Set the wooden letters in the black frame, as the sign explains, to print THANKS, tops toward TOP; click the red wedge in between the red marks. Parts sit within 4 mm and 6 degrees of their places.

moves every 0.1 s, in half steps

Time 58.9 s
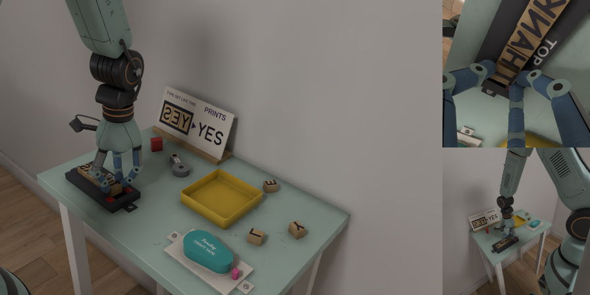C531 R455628424498600498563503578018t500465646i506505647m493505647e441487389

R496506498511500492500
R498504499
hold
hold
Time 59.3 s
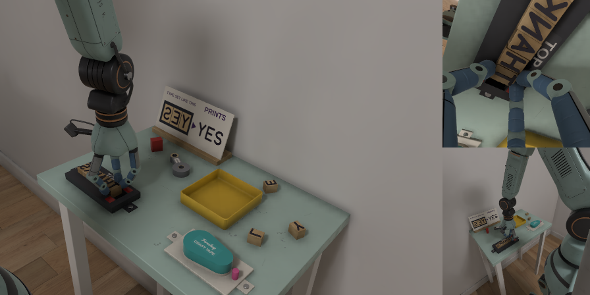C531 R454628423501600503563497578018t500465646i506505647m493505647e440487388

Rt500481500i510506500m490506500
Rt500472498m490506499
Rt500471497i510506499m490506499
Rt500493499i505503500m495503500
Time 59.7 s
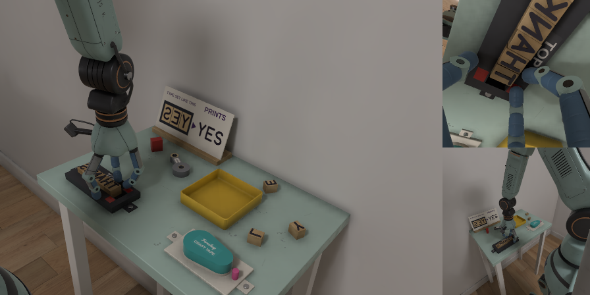C531 R454628423501600503563497578043t500445646i514509647m485509646e440487388

Rt500508501i501500500m500500501
Rt500513502i499499501m502499501
hold
Ri499499500m502499500
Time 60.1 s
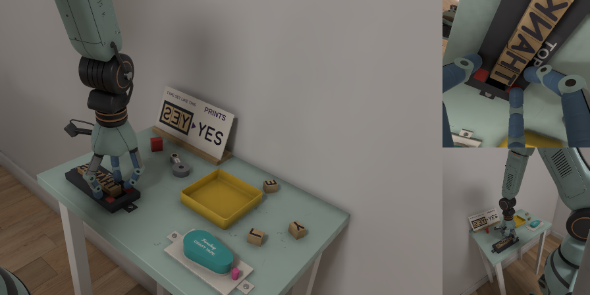C531 R454628423501600503563497578042t500450646i516510647m484509647e440487388

Rt500502500
hold
hold
R500482500
R501464507500502500500
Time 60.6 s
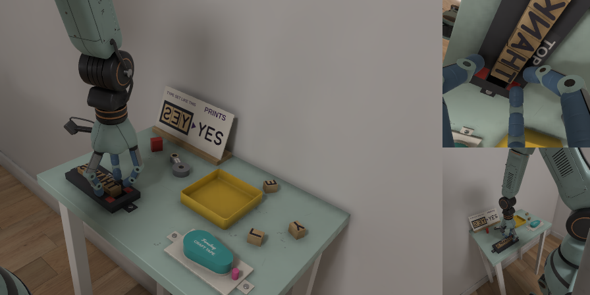C531 R454626424501600503563497578040t500451646i515509647m485509647e440486387

R513458539500506500500
R527464574500514500500
R538478597497522501500
R541492605497528501500
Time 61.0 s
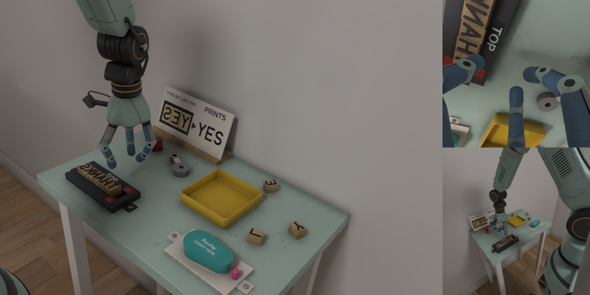C531 R460619440501600502572498569040t500451646i515509647m485509647e439487388

R542498608499530502500
R540500607500530500500
R540500607500530500500
R536502598500530500500
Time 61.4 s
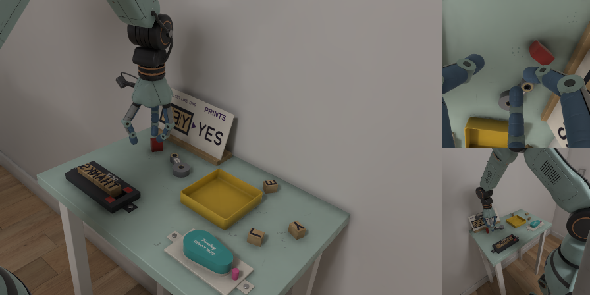C531 R468619463500600500586500551040t500451646i515509647m485509647e444498401

R527506574500524500500
R516508545500518500500
R509504519
hold
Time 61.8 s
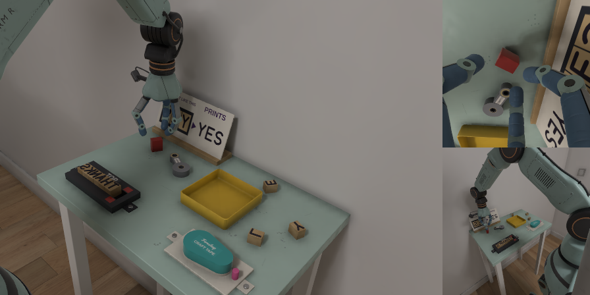C531 R471620472500600499591501541040t500451646i515509647m485509647e446506407

R500500500
hold
R499502502
R497514501
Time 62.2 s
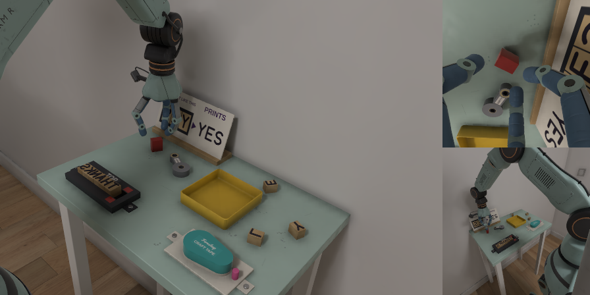C531 R471621472500600500591500541040t500451646i515509647m485509647e446506407

R495528502
R497532501500502500500
R500528500
R500516500
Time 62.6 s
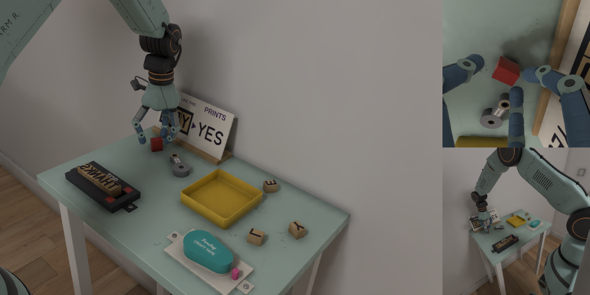C531 R471627472500600499591500541040t500451646i515509647m485509647e447509409

hold
hold
hold
Rt500515500i492495500m508495500
hold
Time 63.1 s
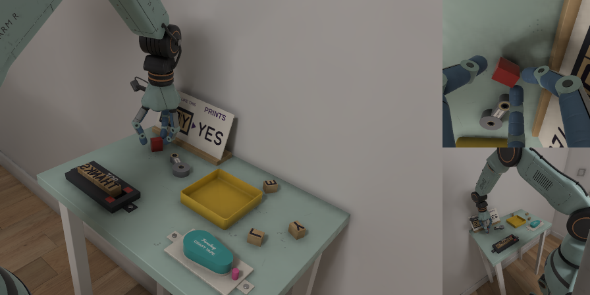C531 R471627472500600500591500541029t500459647i512507647m488507647e447509409

hold
hold
Rt500504500i497498499m503498499
Rt500505500i496497498m504496498
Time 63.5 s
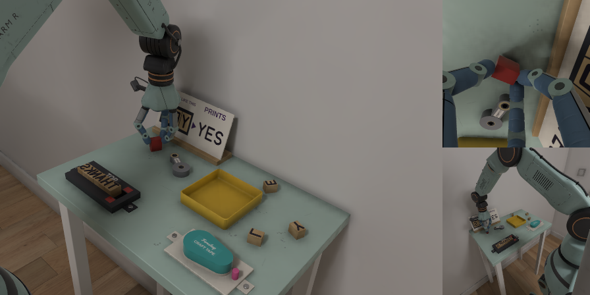C531 R471627472500600500591500541020t500465647i508505647m492505647e447509409

Rt500507499i495496498m505495497
Rt500508499i495495498m505494497
Rt500509497i495495497m505494496
Rt500510497i496494497m505493496
